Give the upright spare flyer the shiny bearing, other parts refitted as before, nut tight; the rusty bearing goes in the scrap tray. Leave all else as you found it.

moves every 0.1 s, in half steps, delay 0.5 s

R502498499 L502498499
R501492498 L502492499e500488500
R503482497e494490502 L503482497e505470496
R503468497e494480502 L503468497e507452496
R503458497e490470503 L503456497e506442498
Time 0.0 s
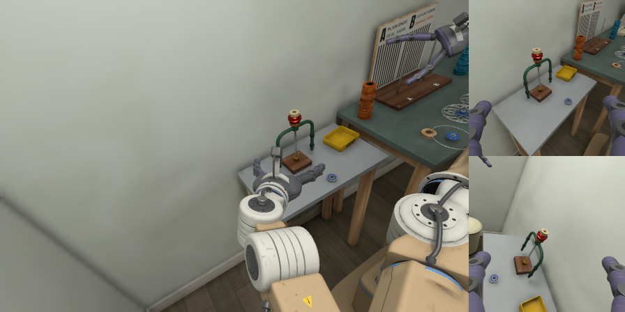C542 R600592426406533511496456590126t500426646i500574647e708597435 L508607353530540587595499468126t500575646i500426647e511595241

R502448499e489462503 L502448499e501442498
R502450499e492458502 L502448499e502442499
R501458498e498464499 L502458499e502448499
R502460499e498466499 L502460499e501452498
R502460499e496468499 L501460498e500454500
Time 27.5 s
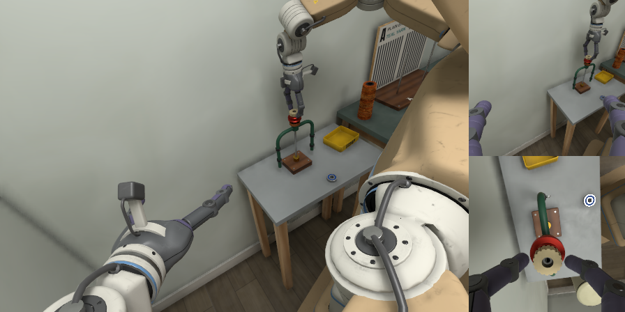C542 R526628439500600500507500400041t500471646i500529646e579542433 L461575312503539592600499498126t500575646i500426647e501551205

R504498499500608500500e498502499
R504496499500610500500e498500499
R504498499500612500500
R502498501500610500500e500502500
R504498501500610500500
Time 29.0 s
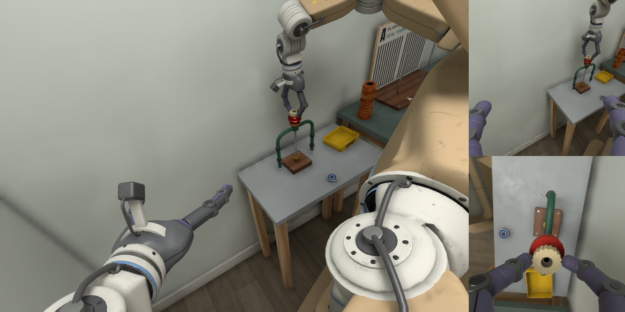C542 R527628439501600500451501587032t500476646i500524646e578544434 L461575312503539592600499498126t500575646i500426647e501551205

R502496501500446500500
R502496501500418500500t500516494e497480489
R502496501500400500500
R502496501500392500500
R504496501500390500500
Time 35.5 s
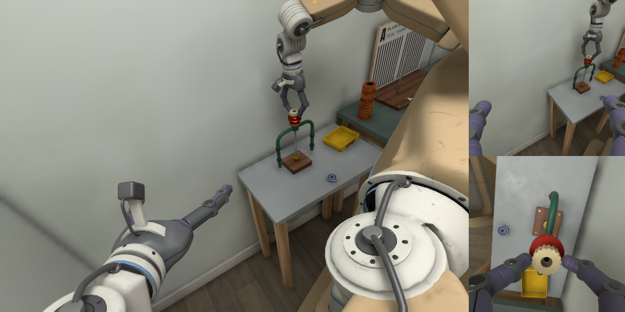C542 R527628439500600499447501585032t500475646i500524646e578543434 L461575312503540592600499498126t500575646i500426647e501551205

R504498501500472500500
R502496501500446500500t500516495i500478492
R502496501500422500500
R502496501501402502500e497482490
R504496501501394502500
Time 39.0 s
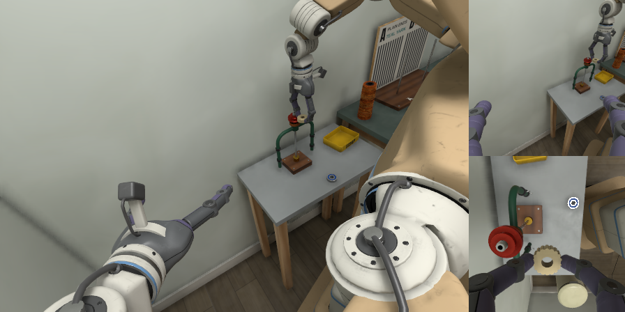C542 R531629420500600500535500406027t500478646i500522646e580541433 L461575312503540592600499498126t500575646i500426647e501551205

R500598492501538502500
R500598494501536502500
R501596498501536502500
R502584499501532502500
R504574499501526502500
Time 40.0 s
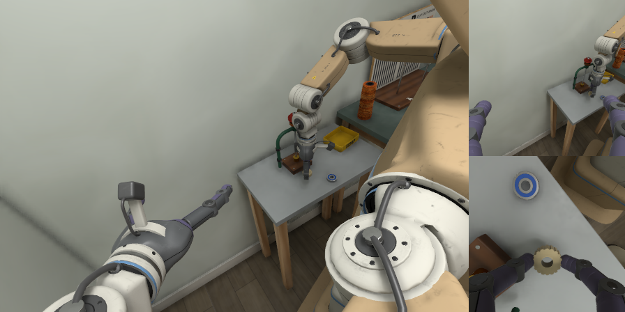C542 R531679411501600500469500405027t500478646i500522646e569576431 L461575312503540592600499498126t500575646i500426647e501551205

hold
hold
R502498499
R502502499
R502504499
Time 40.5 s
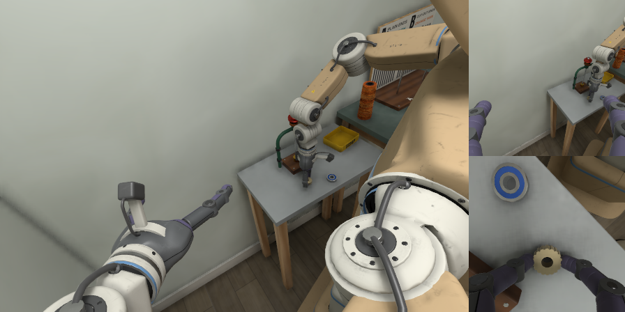C542 R532688411500600500463500407027t500478646i500522646e569583429 L461575312503540592600499498126t500575646i500426647e501551205

R502506499
R502506501
R502506501
R502506499
R502506499
R500506500
R502498499
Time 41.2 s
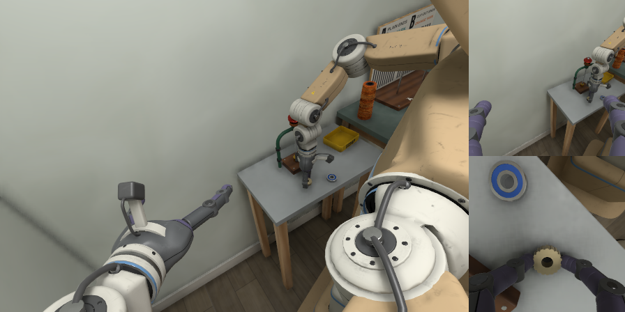C542 R531690410500600500463500407027t500478646i500522646e569584429 L461575312503540592600499498126t500575646i500426647e501551205

hold
R502498501
hold
hold
hold
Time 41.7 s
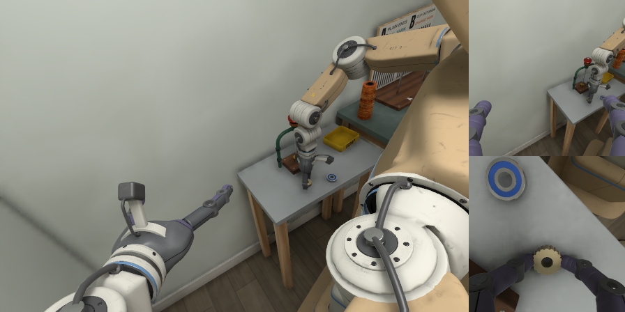C542 R531691410500600500463500407027t500478646i500522646e568585428 L461575312503539592600499498126t500575646i500426647e501551205

R502496501
Rt500511496i500483494
R502496499t500504499i500494498
Rt500499500i500501500
Rt500497500i500503500
Rt500495500i500504500
Rt500491500i500508500
Rt500493500i500506500
Rt500497500
hold
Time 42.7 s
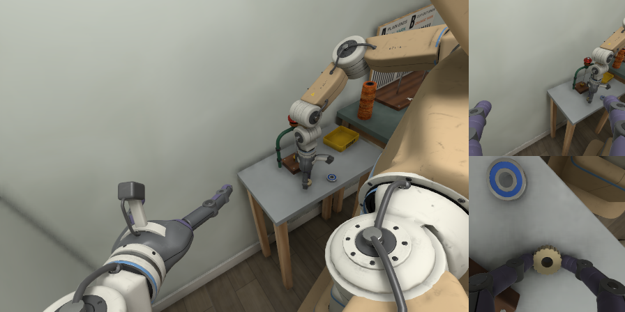C542 R531691411500600500463500407031t500476646i500524646e569585428 L461575312503540592600499498126t500575646i500426647e501551205

hold
R502482501501502502500t500493500i500507500
R502462501502506506500
R503438503505508509500i500506500
R506420507508508512500
R506408513508510514500
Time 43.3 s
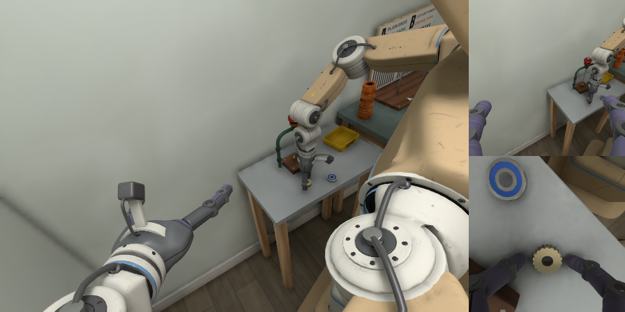C542 R531691411500600500463500407046t500468646i500531647e569585428 L461575312503540592600499498126t500575646i500426647e501551205

R506406519508512514500e529436527
R507404525509512516500e529434521
R507404529509512516500e533436519
R508410533508512514500e539440518
R506408540508512514500
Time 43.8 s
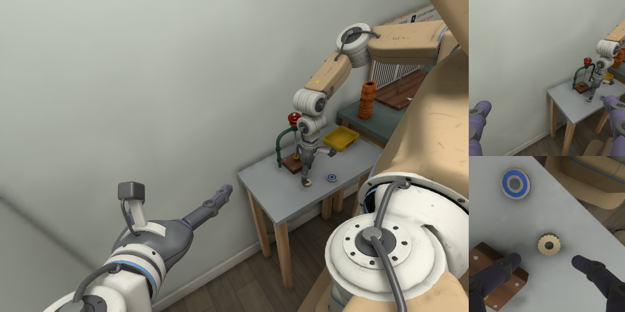C542 R532676412492600505457501410059t500462646i500537646e574574435 L461575312503539592600499497126t500575646i500426647e501551205

R507412546508510514500
R504416549508510514500
R499432552508510514500
R495446554508510512500
R488472543507508508500
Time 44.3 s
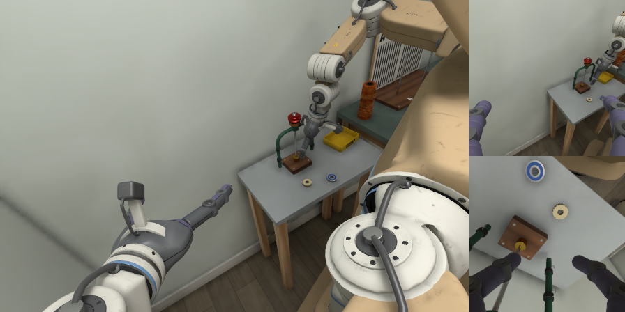C542 R532652419479597514448501415060t500462646i500538646e582560440 L461575312503539592600499498126t500575646i500426647e501551205

R483496532504504505500
R482510522
R486512517
R494508508502500501500
hold
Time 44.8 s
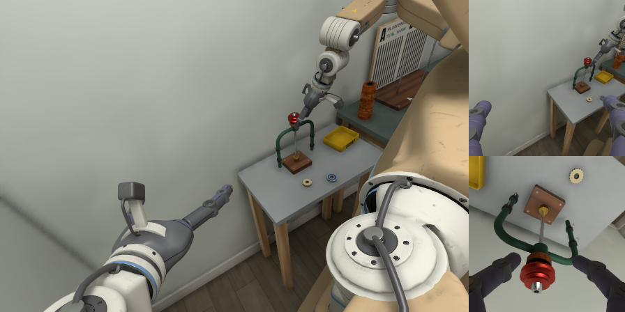C542 R532632433468592524440500420060t500462646i500538646e595549443 L461575312503539592600499498126t500575646i500426647e501551205

hold
hold
R502496499
Rt500505500i500495500
hold
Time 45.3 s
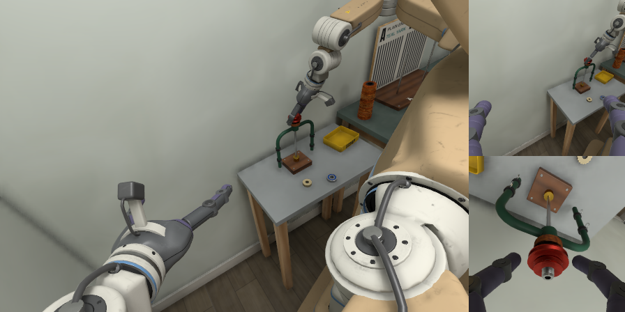C542 R527634439467591526438500421060t500462646i500538646e594551444 L461575312503540592600499498126t500575646i500426647e501551205

Rt500505500i500495500
Rt500505500i500495500
Rt500505500i500495500
Rt500505500i500495500
Rt500501500i500499500
Rt500505499i500493499
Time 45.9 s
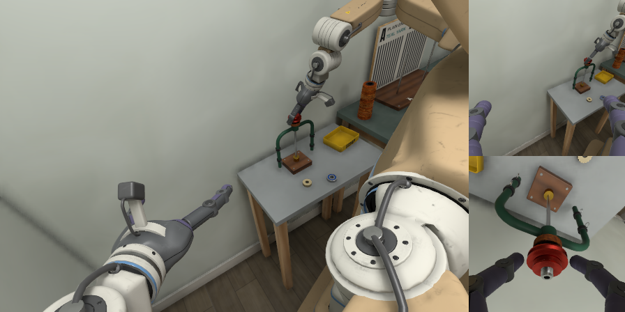C542 R527634438467590526438500421052t500466646i500534647e594551444 L461575312503540592600499498126t500575646i500426647e501551205

Rt500509497i500486496
Rt500512496i500483495
Rt500511497
Rt500512497i500483496
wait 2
R502482499
R502466499e505474494
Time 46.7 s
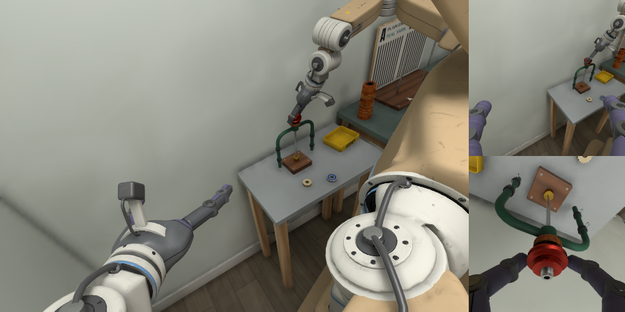C542 R527634439467591526438500421042t500471646i500529646e594551444 L461575312503540592600499498126t500575646i500426647e501551205

R504456499
R503454497
R506464486498498501500
R508476471498496501500
R512504450500494500500
R513532433500490500500e466492485
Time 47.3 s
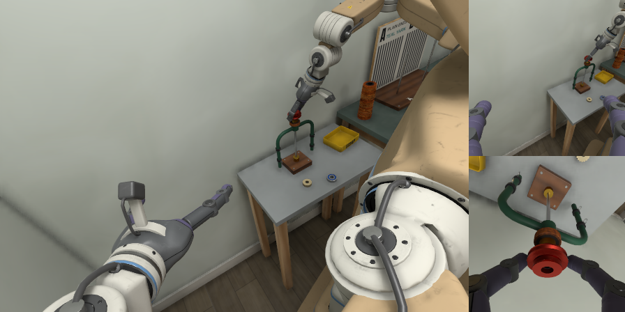C542 R527629438466590526438500421042t500471646i500529646e595549443 L461575312503540592600499498126t500575646i500426647e501551205

R513558431500488500500e456506484
R513572440500490500500e451530490
R512582448498490501500
R511584459498488501500e465576502
R511592466500488500500
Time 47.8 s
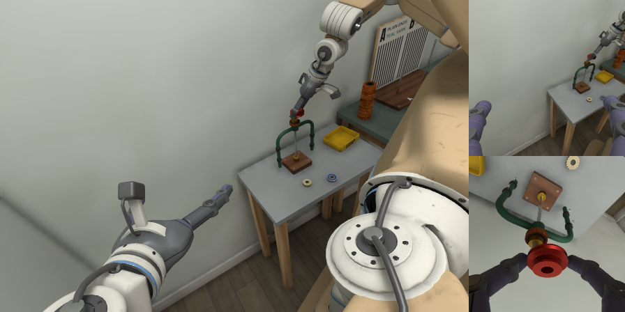C542 R529627428465590524442500418042t500471646i500530646e592543440 L461575312503540592600499498126t500575646i500426647e501551205

R508594472500488500500
R508596477500488500500
R506592486501488502500
R505590490499490502500e518576503
R505582496498490501500e519562501
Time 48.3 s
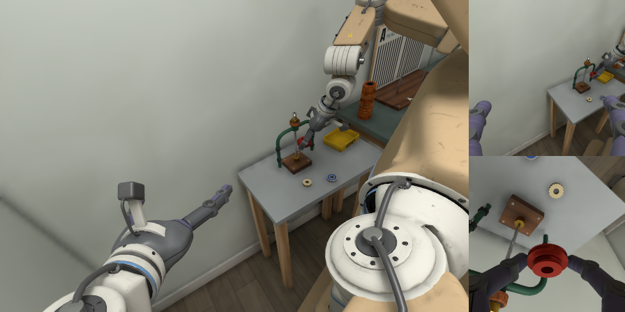C542 R531650415463591521451500413042t500471646i500530646e581559439 L461575312503540592600499498126t500575646i500426647e501551205

R504560499500492500500e512544498
R502536501e508528498
R502516501e506514498
Re504504501
R502498499
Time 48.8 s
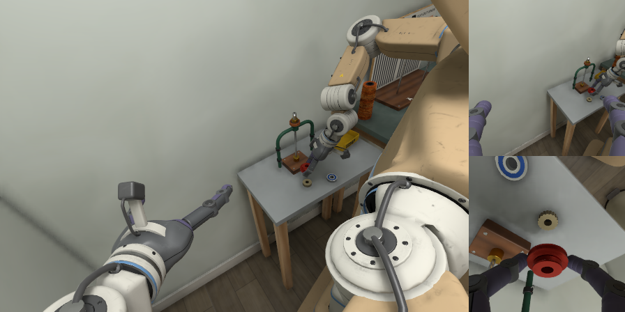C542 R532674410461591517459500409042t500471646i500530646e581577439 L461575312503540592600499498126t500575646i500426647e501551205

R502498499
hold
hold
hold
R501496502
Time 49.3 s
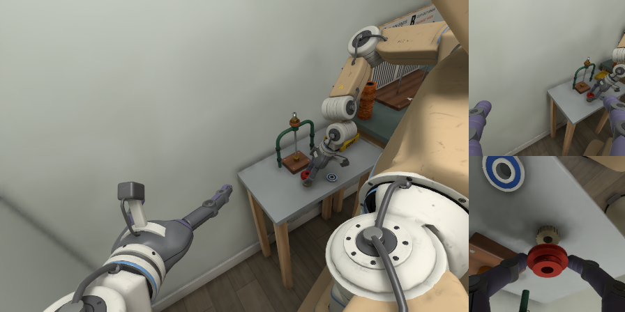C542 R532682410461591516462500408042t500471646i500530646e583585439 L461575312503539592600499498126t500575646i500426647e501551205

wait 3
R502506499
R504516499501498502500
R504522499
R504524501
R502520499
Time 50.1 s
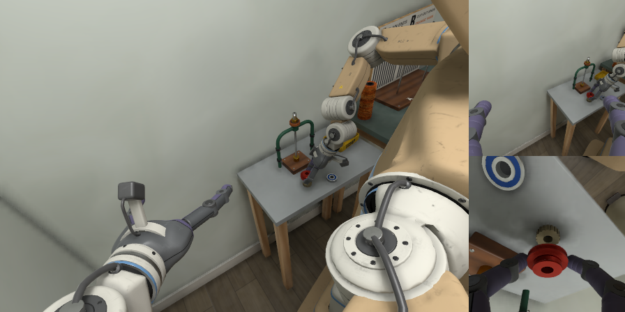C542 R532681411461591516462500408042t500471646i500530646e583584439 L461575312503540592600499498126t500575646i500426647e501551205

R501516498t500508498i500487497
R502508499t500503499i500495499
Rt500499500i500501500
Rt500497500i500503500
R502498501t500495500i500505500
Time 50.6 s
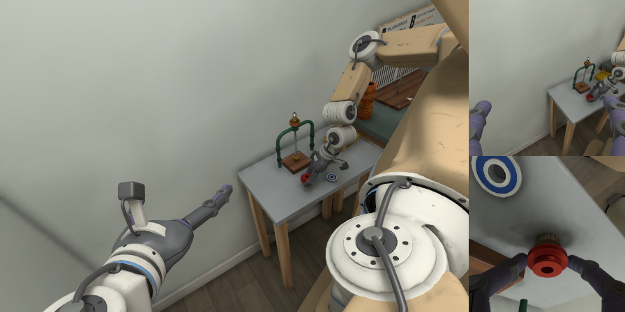C542 R532686411460590516463500407042t500471646i500530646e584588438 L461575312503540592600499498126t500575646i500426647e501551205

Rt500491500i500508500
Rt500493500i500506500
Rt500496500
hold
hold
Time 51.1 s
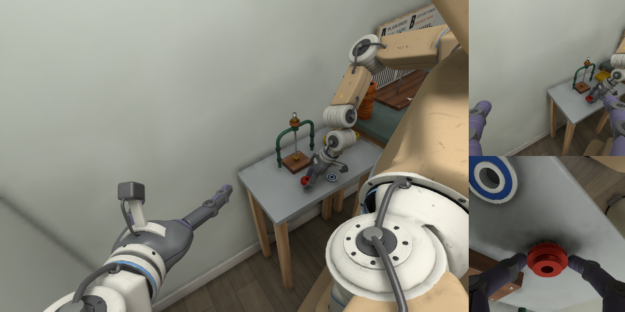C542 R532689410460590516463500407047t500468646i500532647e584590438 L461575312503540592600499498126t500575646i500426647e501551205

R502478499500502500500
R502456501499506498500t500506500i500494500
R504430505499508498500t500512500i500488500
R503410511499510498500t500505500i500496500
R504398520499512498500t500504500i500493499
R504398526499514498500t500504500i500495500
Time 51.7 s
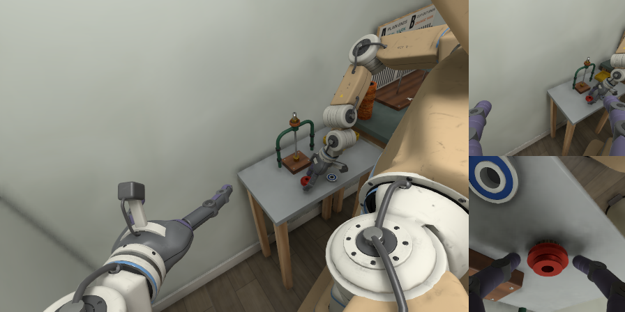C542 R532689410460590516463500407061t500461646i500538647e584590438 L461575312503540592600499498126t500575646i500426647e501551205

R503398532499514496500i500494499e502416508
R504398541499514496500i500498500e512410507
R504398549499514496500t500503499i500495499
R503406553499514496500t500501500i500500501
R499414559499512498500
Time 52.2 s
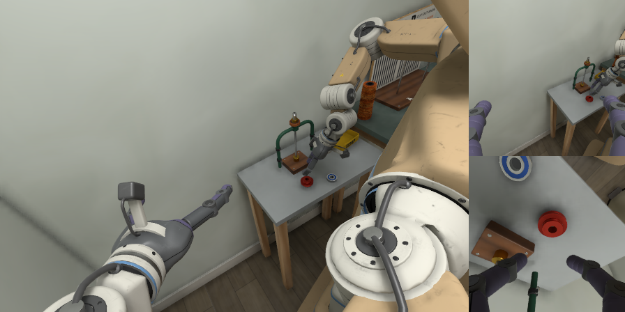C542 R532669413462591518455499411045t500469646i500531646e584577441 L461575312503539592600499498126t500575646i500426647e501551205

R494428562499512498500t500499501
R488458552499510498500
R482488539
R479506527500502500500
R483512520
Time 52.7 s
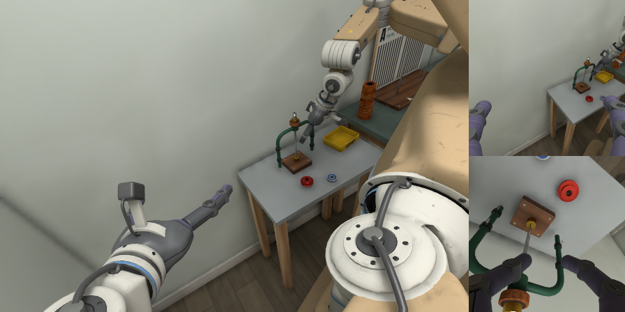C542 R533642424467592521444500417033t500474645i500524646e590556443 L461575312503539592600499498126t500575646i500426647e501551205

R492508509
hold
hold
hold
R502498501t500506500i500494500
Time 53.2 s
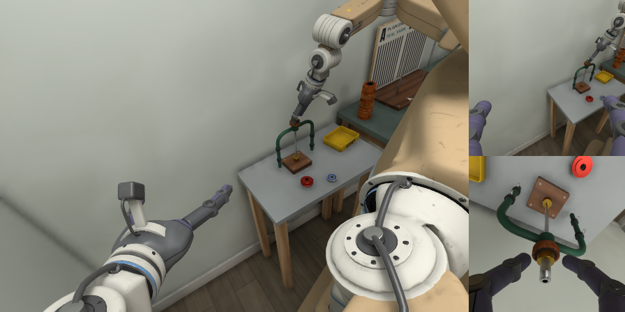C542 R528634437470593523439500421036t500473646i500526647e594552444 L461575312503540592600499498126t500575646i500426647e501551205

hold
Rt500506500i500494500
Rt500506500i500494500
Rt500506500i500494500
Rt500503500i500499500
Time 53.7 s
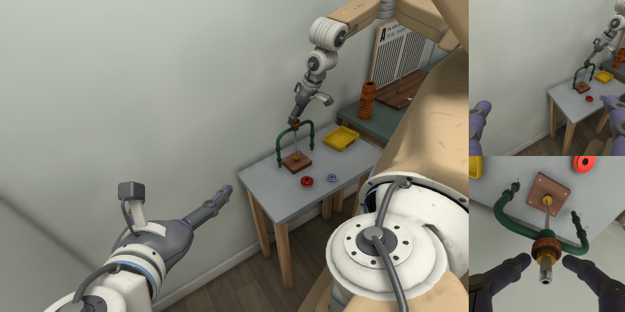C542 R527635438470593523439500421035t500474646i500526647e593553444 L461575312503539592600499498126t500575646i500426647e501551205

Rt500504498i500494497
Rt500507497i500489495
Rt500509496i500485494
hold
hold
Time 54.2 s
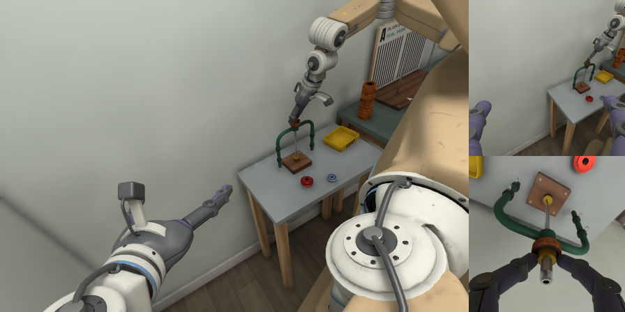C542 R527635438470593523439500421021t500482646i500519647e593553444 L461575312503540592600499498126t500575646i500426647e501551205

R504484499
R504472499
R502464499
R502460499e502472493
R502458499e501464489
R503460497e502460487
R507468483500498500500e498466486
R510482464500494500500
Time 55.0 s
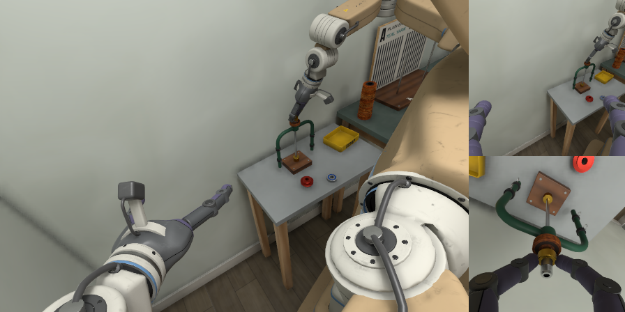C542 R527631438470592523439500421018t500483646i500517646e594550443 L461575312503540592600499498126t500575646i500426647e501551205

R511512440500490500500
R514542427500490500500
R516568426499488498500
R515582437499486498500
R511594447498486501500
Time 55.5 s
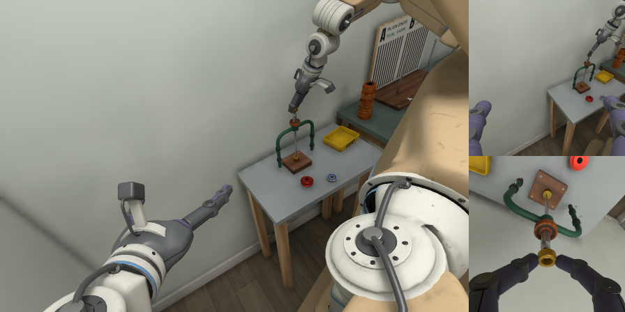C542 R527623437470592523439500421018t500483646i500517646e595542441 L461575312503539592600499498126t500575646i500426647e501551205

R509598460498488501500
R510602470501488502500
R508604477501486502500
R506602486500486500500
R506592492500488500500
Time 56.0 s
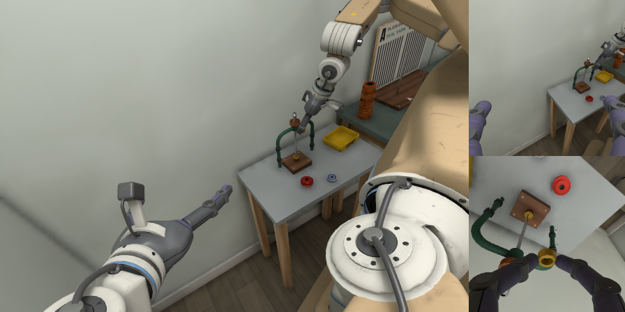C542 R530639418468593520449500414018t500483646i500517646e583552439 L461575312503540592600499498126t500575646i500426647e500551205

R505570496501492502500
R504548501
R503520503
R502504501
hold
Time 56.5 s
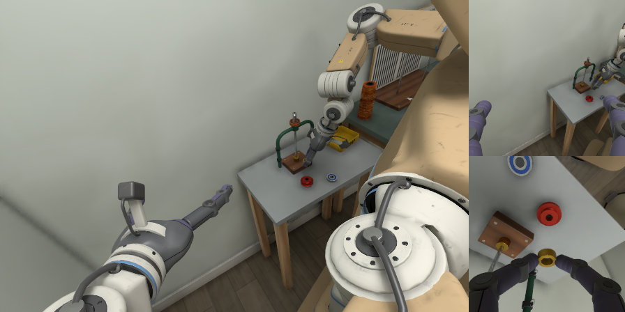C542 R531667411466593515460500409018t500483646i500517646e581576439 L461575312503540592600499498126t500575646i500426647e501551205

R502496499500498500500
R502496501
hold
R502500499t500509496i500488496
R502512499
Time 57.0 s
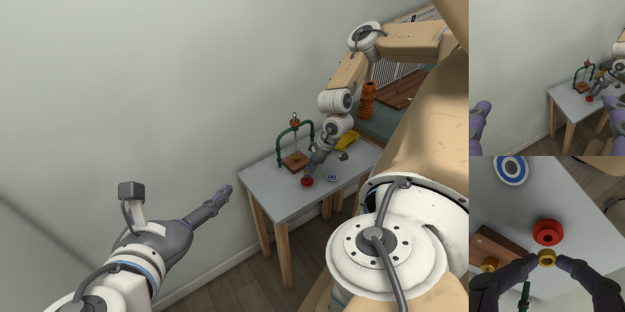C542 R532676410465593515462500408018t500483646i500517646e582581439 L461575312503540592600499498126t500575646i500426647e501551205

R502526499498500501500e501516496
R502532499e501518496
R502528499t500506498i500491497
R502516501t500502499i500497499
Rt500499500i500501500
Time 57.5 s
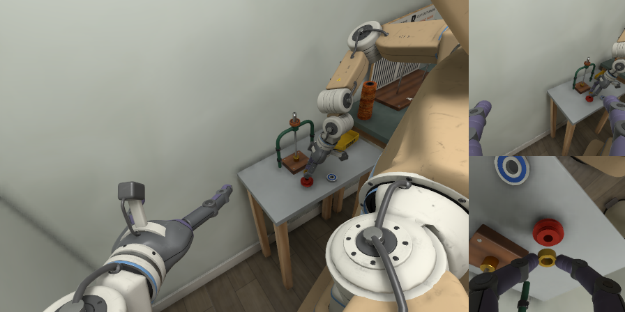C542 R532676410465593515463501407018t500483646i500517646e582581439 L461575312503540592600499498126t500575646i500426647e501551205

R504498499t500497500i500503500
Rt500495500i500505500
Rt500492500i500507500
hold
hold
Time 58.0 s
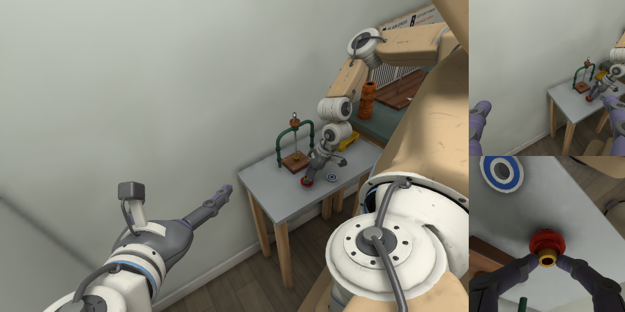C542 R531684410465593514463500407018t500483645i500518647e583586438 L461575312503540592600499498126t500575646i500426647e501551205

Ri500501500
hold
hold
R502482501501504502500t500492501i500508500
R503462503501506502500
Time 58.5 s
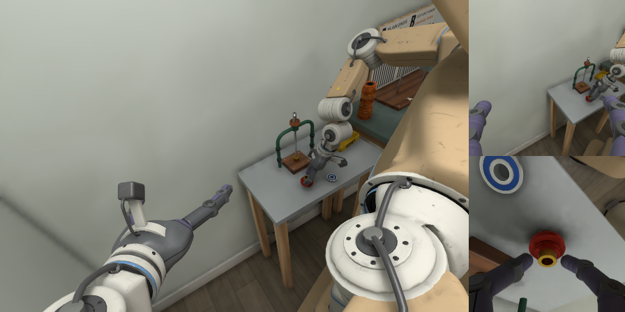C542 R532684410465593514463500407035t500474646i500526647e583586438 L461575312503540592600499498126t500575646i500426647e501551205

R502440506501508502500t500494500
R502420512502510501500
R504412520502512501500i500501500e492430507
R506408527501514502500
R506406536501514502500
R505410544503514503500
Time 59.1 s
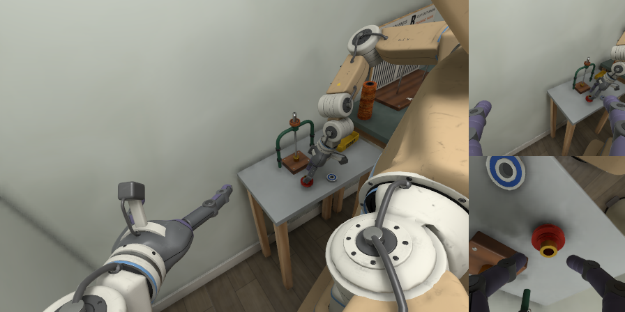C542 R532676411464592516459499409050t500466646i500533647e583581439 L461575312503539592600499498126t500575646i500426647e501551205

R503418551503514503500
R503422558502514501500
R499432559502512501500
R494448558501510502500
R490474549501508502500
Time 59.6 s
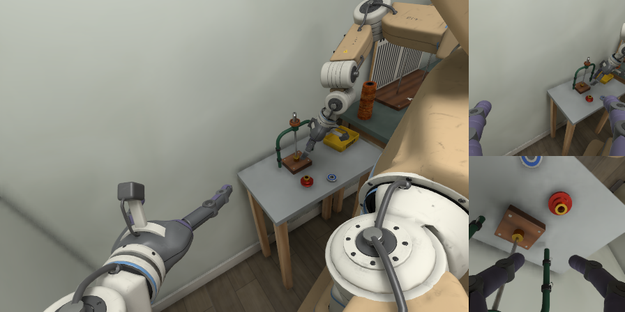C542 R532654418464591520449500414051t500466646i500534647e584566442 L461575312503539592600499498126t500575646i500426647e501551205

R485498534502506501500
R484510522
R484512515
hold
R501500502
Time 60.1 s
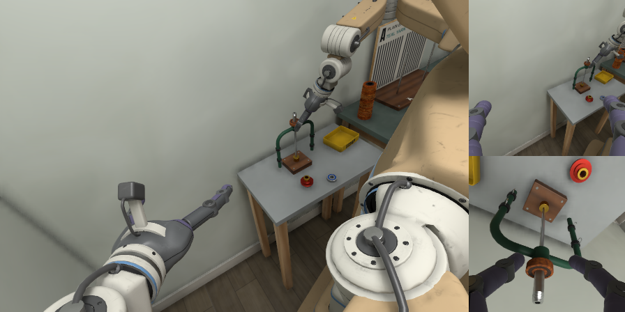C542 R531637435465590526439499420051t500466646i500534647e596554445 L461575312503539592600499498126t500575646i500426647e501551205

hold
hold
hold
R501498498t500505500i500495500
hold
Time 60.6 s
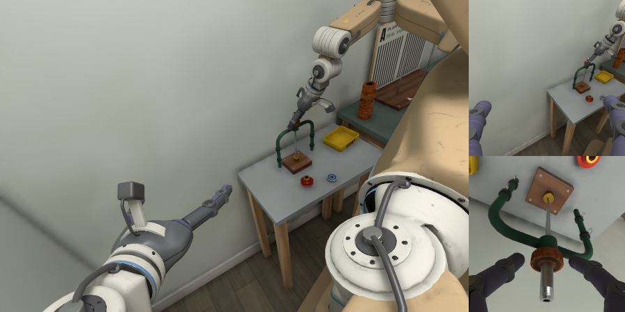C542 R527639438465590527438500421051t500466646i500534647e594556445 L461575312503540592600499498126t500575646i500426647e501551205

Rt500505500i500495500
Rt500505500i500495500
Rt500505500i500495500
Rt500505500i500495500
Rt500499500i500495500
Rt500507498i500490497
Rt500521492i500470487
